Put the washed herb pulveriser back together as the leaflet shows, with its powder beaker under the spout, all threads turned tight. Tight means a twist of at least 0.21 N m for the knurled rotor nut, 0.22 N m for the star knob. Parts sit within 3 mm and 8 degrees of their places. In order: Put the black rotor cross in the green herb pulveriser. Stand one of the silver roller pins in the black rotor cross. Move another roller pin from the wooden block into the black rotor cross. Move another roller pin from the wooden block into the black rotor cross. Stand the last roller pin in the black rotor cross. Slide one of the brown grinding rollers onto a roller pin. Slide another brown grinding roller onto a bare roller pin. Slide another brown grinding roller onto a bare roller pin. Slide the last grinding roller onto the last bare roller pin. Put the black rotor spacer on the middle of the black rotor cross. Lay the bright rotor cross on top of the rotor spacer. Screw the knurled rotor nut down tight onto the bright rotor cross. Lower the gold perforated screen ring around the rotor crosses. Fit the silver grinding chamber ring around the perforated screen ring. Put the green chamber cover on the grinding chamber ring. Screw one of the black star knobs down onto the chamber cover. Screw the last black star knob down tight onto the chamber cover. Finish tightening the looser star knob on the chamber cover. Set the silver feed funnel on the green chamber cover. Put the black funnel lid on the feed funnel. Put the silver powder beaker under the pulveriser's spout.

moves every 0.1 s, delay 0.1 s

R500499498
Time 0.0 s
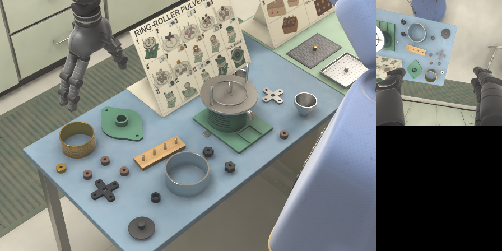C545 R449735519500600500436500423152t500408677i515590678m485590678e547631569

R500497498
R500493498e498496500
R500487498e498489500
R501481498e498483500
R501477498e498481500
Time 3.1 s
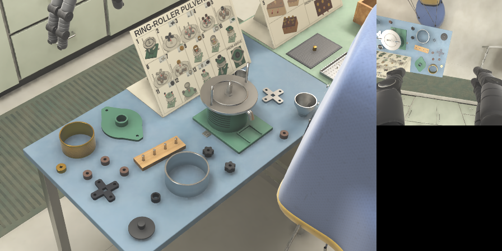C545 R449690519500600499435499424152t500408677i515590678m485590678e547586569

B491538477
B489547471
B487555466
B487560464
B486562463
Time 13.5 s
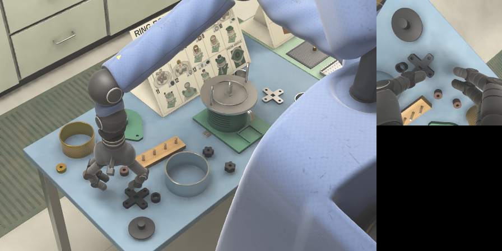C545 R457828514500600500401500513057t500460666i515539667m485539667e537690564

hold
R500501499
hold
hold
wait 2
R500498498501494500500
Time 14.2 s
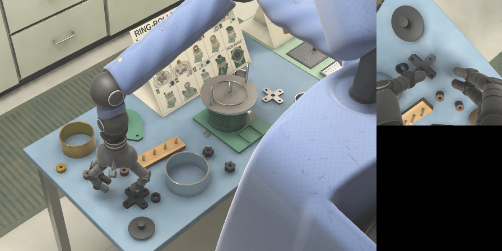C545 R458829514500600500401500513057t500460666i515539667m485539667e538691564

R500498498501486500500
R501498499500478500500
R502499499500472500500e497487499
R502498499500465500500
R501497498500460500500
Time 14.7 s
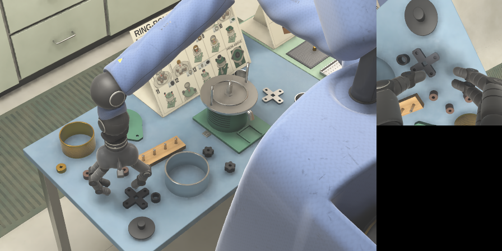C545 R459829514500600500402500482057t500460666i515539667m485539667e536687563

R502498498500458500500e491482495
R503498499500457500500
R503497499500457500500
R502497498500457500500e489479492
R502498498500457500500
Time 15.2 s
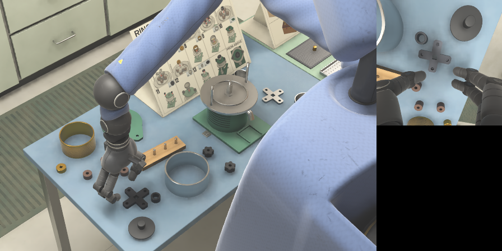C545 R460828514500600500438500422057t500460666i515539667m485539667e532677561

R502498499501457500500
R503499499501457500500e489483490
R502497499500457500500
R503497498500457500500e489482489
R502497498500457500500
